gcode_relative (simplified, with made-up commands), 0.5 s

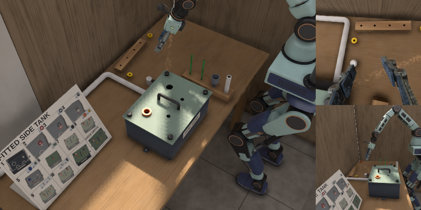R 608 183 210, 38 15 -91, 37 -93 0, 63. Base. Camera -113 1239 1324, 36 -52 -78, -82 -57 -1

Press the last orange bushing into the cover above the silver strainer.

G91 G1 X51.3 Y-106.5 Z-22.7 A0.2 B-0.2 C-7.6 S63.4
